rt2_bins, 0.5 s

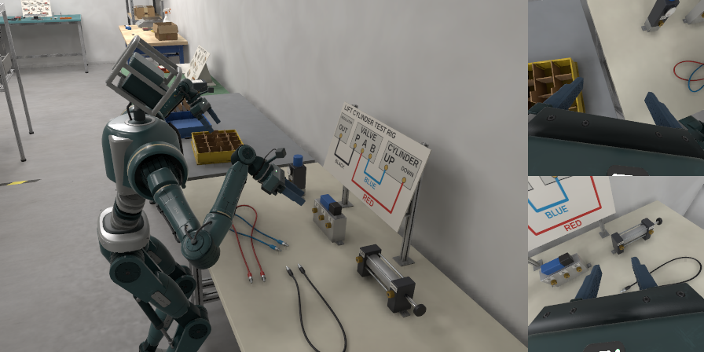R 436 -414 258, 74 -36 -57, -37 -92 10, 54. L 369 359 233, 52 -28 -80, -48 -87 -1, 110. Base. Camera -82 -1496 907, 31 84 -44, 94 -34 1

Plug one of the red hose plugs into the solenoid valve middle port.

0 118 146 86 139 144 64 145 128 128 128 128 128 128 0 128 128 128
